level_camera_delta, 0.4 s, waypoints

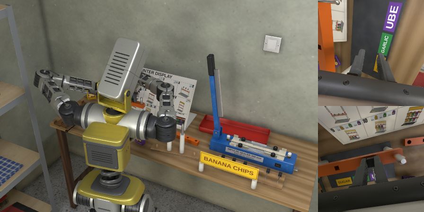R -148 1124 1813, 11 97 23, 88 1 -47, 15. L -268 1169 1757, 21 91 36, -48 42 -77, 27. Base. Camera 1294, 0 54 84, 100 0 0

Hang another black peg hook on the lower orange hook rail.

R500502500500500500517 L501499501500500500500 B500500500
